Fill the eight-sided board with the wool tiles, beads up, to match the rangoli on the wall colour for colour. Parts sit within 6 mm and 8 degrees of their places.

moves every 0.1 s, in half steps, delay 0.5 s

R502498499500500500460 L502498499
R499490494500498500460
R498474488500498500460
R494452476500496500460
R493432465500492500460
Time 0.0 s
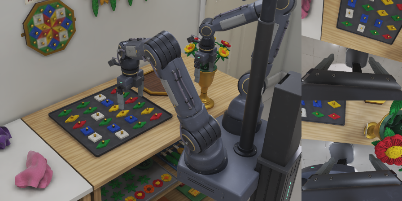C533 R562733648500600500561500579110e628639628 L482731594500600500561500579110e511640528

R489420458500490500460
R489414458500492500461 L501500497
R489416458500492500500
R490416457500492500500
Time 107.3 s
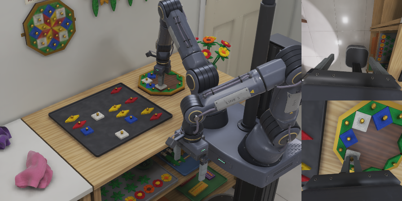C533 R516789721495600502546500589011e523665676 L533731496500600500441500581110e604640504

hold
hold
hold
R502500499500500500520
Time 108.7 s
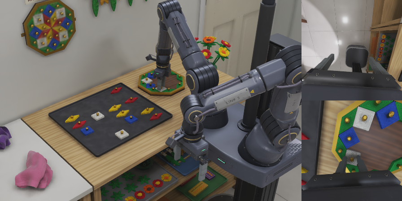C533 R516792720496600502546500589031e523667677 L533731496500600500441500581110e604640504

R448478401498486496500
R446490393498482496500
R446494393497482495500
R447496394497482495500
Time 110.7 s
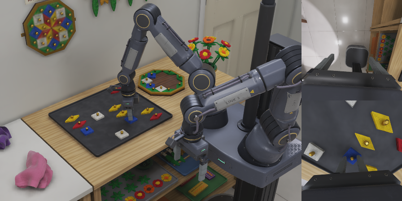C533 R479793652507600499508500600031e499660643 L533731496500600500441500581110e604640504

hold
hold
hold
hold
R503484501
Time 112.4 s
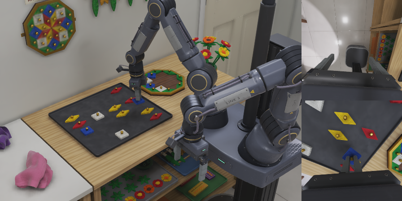C533 R490778676506600498531500595011e514651650 L533731496500600500441500581110e604640504

R575498591502530499500
R577500588502530499500e517524548
R578500585500530500500
R580504580500530500500
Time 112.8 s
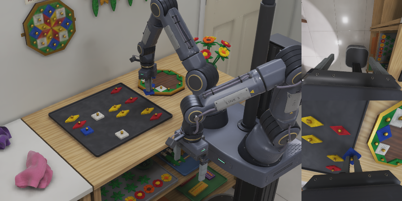C533 R505778699505600496553501585011e517654659 L533731496500600500441500581110e604640504

R573510567500522500500
R555518547502514499500
R536526528
R516526512
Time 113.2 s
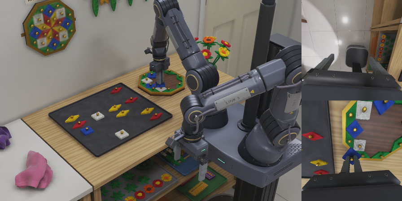C533 R519778715504600495568501573011e520659668 L533731496500600500441500581110e604640504

R506520503
R500510500
hold
hold
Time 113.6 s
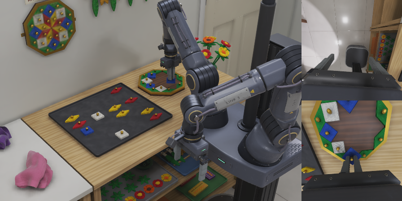C533 R531782725504600495577500564011e523666676 L533731496500600500441500581110e604640504

hold
R502510499501500502500
R501520497
R501524497
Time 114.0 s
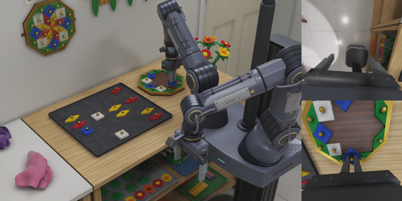C533 R531785726504600495576500565011e522668678 L533731496500600500441500581110e604640504

R502520499
R504514498
R504508495
R503506494
R503506496
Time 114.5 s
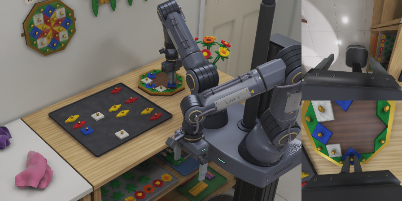C533 R531789726504600495576500565011e522670679 L533731496500600500441500581110e604640504

hold
hold
hold
hold
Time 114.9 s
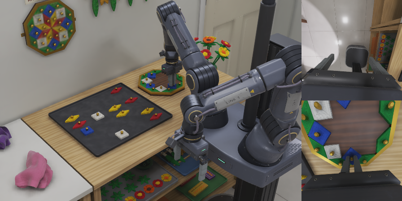C533 R531791725504600495576500564011e522671680 L533731496500600500441500581110e604640504

hold
R504500498
hold
hold
R503500496500500500520
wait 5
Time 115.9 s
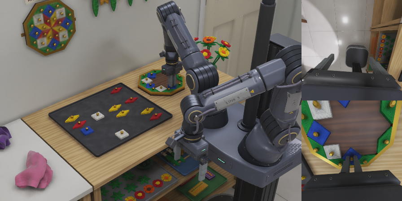C533 R531792725503600496576500564011e522671680 L533731496500600500441500581110e604640504

R499486498
R498462496
R479446482500498500500
R449448460500496500500
R420462441499492498500
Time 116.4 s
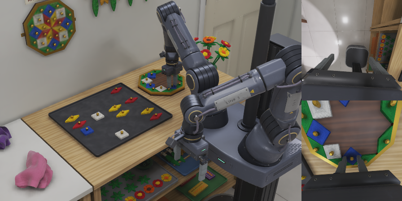C533 R531792725504600495576500564031e522671680 L533731496500600500441500581110e604640504

R408478432499488498500
R406490428497488499500
R404496427497488499500
R406498428497486499500
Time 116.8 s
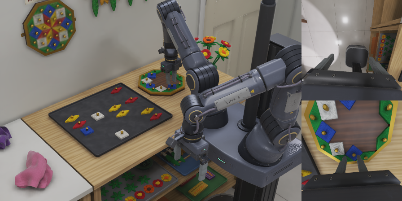C533 R526784721503600496576500565031e521664674 L533731496500600500441500581110e604640504

R407498430499486498500
R407496430500486500500
R404496429498486501500
R404498429497488499500
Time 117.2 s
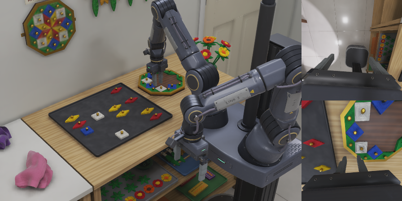C533 R504781705505600495569500572031e514660664 L533731496500600500441500581110e604640504

R407498430499488498500
R407498430499486498500
R406498428497486499500
R407500430497486499500
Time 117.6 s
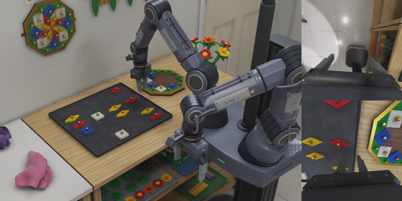C533 R484780691507600495561500579031e508659656 L533731496500600500441500581110e604640504

R404500429500486500500
R405504431500488500500
R411512432500488500500
R422526440499488498500
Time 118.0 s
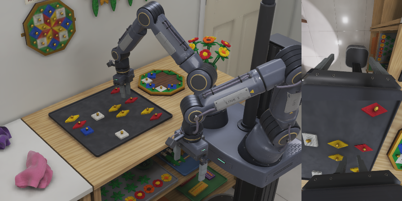C533 R467780679509599494555500584031e500662650 L533731496500600500441500581110e604640504

R441542455500490500500
R466548475498494501500
R487542489
R499526498
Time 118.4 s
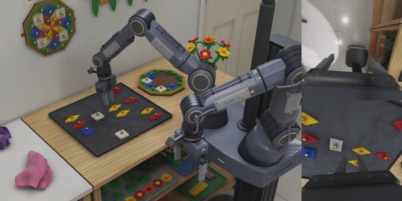C533 R444783663510599495546500589031e491669643 L533731496500600500441500581110e604640504

R503510501
hold
hold
hold
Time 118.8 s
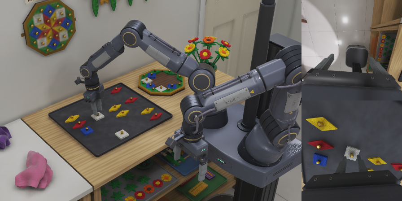C533 R438792658511599495542500591031e484679640 L533731496500600500441500581110e604640504

hold
hold
hold
R503496501
hold
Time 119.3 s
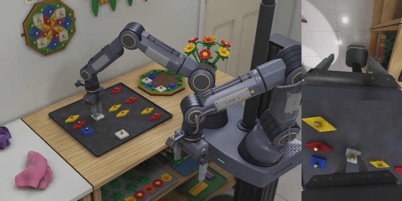C533 R438793658511599495542500591031e484680640 L533731496500600500441500581110e604640504

hold
hold
R503500501500500500477
R501502502
hold
R502500499
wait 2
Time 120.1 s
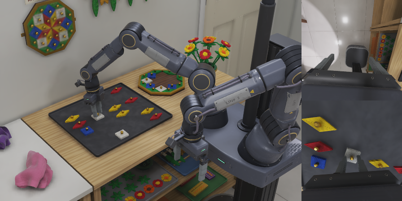C533 R438793658511599495542500591031e484679640 L533731496500600500441500581110e604640504

hold
R503498501500500500496
R503498501500500500504
R503494501
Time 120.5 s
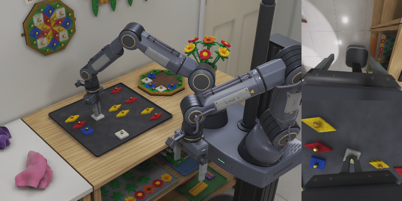C533 R438793659511599495542500591011e483680641 L533731496500600500441500581110e604640504

R503474501
R508450507
R525434530
R543434554
R562450576
R573474583
R583488589
R584494587
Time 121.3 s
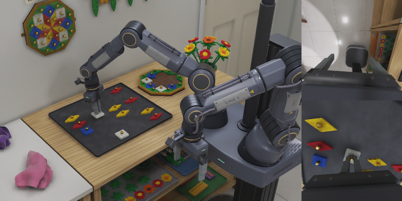C533 R438787660511599495542500591011e487674641 L533731496500600500441500581110e604640504

R586498583
R587498580
R590498581
R589498579
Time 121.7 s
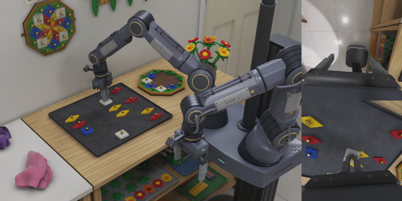C533 R453778677511599494542501591011e495667649 L533731496500600500441500581110e604640504

R590498578
R594498576502500499500
R596498575
R594498572
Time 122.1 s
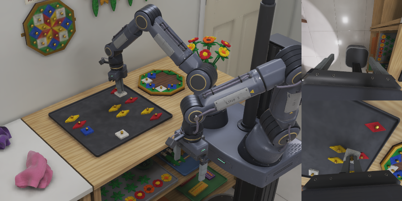C533 R471778694511599494542501591011e502664656 L533731496500600500441500581110e604640504

R596496571
R600498571
R601498568
R599498565
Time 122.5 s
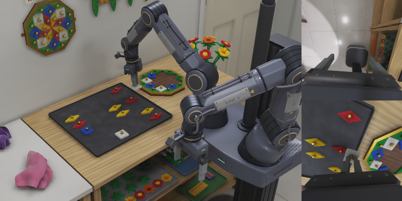C533 R488778708511599495542500591011e508664664 L533731496500600500441500581110e604640504

R601498564
R602502558
R593506550
R585512543
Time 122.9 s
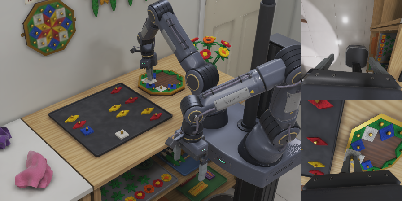C533 R507778722511599495542500591011e515666672 L533731496500600500441500581110e604640504

R556522527
R529528512
R508524502
R502514499
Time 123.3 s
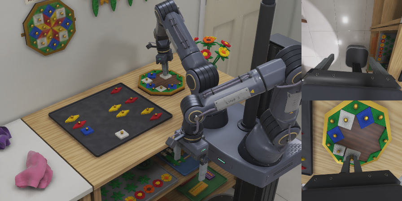C533 R530779736511599495542500591011e523669679 L533731496500600500441500581110e604640504

R502506499
hold
hold
hold
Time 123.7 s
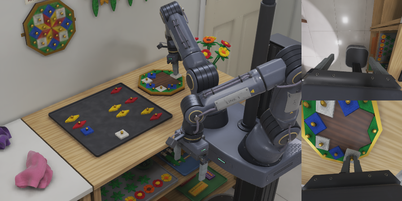C533 R538784740511599495542500591011e525674684 L533731496500600500441500581110e604640504

hold
R502512499500498500500
R499524498
R499528498
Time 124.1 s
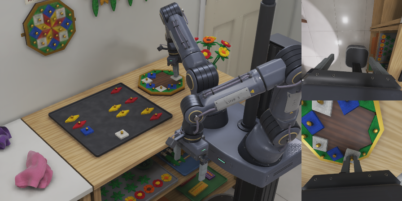C533 R538785740511599495542500591011e525674684 L533731496500600500441500581110e604640504

R502520499
R506514499
R508508498
R505506497
R502506499
hold
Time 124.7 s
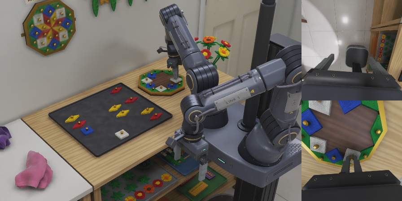C533 R537790739511599495541500591011e525678686 L533731496500600500441500581110e604640504

hold
hold
R502498499500500500520
hold
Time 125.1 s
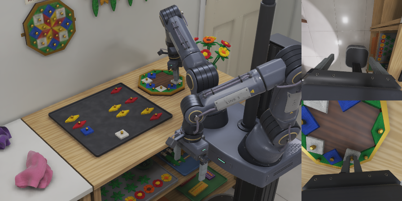C533 R538792739511599495541500591011e525679687 L533731496500600500441500581110e604640504

hold
hold
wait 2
R502486499
R499462498
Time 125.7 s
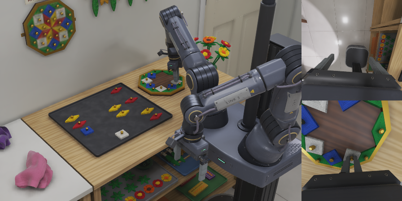C533 R538792739511599495541500591020e525679687 L533731496500600500441500581110e604640504

R486438487
R466426466501498502500
R444430446499494503500
R427446433499490503500
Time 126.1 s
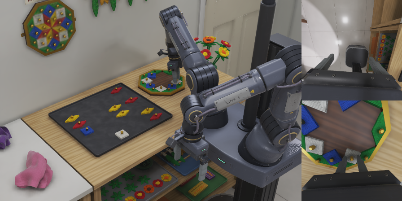C533 R538790739511599495541500591031e525678687 L533731496500600500441500581110e604640504

R419466426501490502500
R418478420501490502500
R420486416499490503500
R420490411499488503500
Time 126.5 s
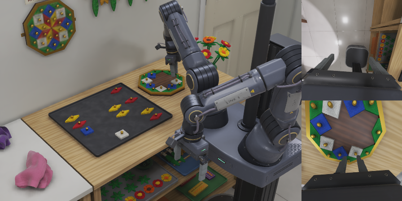C533 R530776732510599496539500592031e524667678 L533731496500600500441500581110e604640504

R420494411501488502500
R423496412501490502500
R424498411500490504500
R424498410500490504500
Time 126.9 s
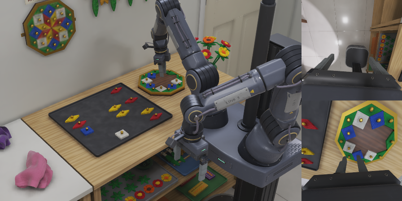C533 R514772718509600497533500594031e520658666 L533731496500600500441500581110e604640504

R424498411499490503500
R423500408499490503500
R424500410499490503500
R425498409499488503500
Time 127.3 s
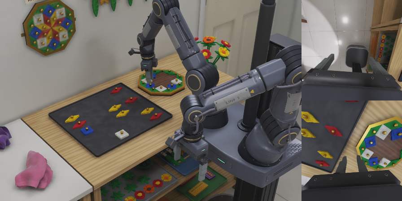C533 R495772697507600499524500597031e517653657 L533731496500600500441500581110e604640504

R424498410500488504500
R423498408500490504500
R424498411499490503500
R423498412499490503500
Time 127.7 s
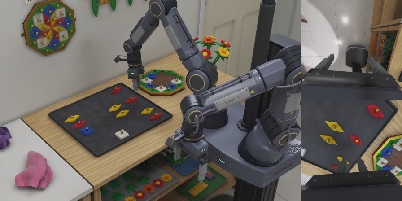C533 R481772681506600499518500598031e514652651 L533731496500600500441500581110e604640504

R420502411500490504500
R422506415500490504500
R419510414499488503500
R418516417499488503500e450542470
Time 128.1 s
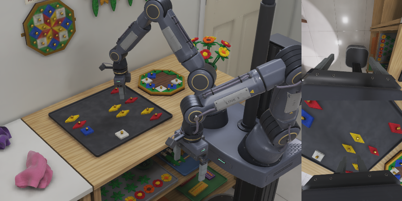C533 R464772663505600500510500599031e508653645 L533731496500600500441500581110e604640504

R419530421499488503500
R423546430500490504500
R439558447500492504500
R459566463499492503500
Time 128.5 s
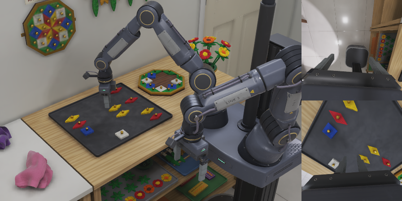C533 R447773645503600500503500600031e499658638 L533731496500600500441500581110e604640504

R481564481
R494550494
R501528502
R503510501
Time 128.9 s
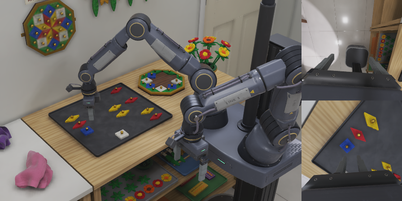C533 R431782631501600500495500600031e488669631 L533731496500600500441500581110e604640504

hold
hold
R503496501501500502500
hold
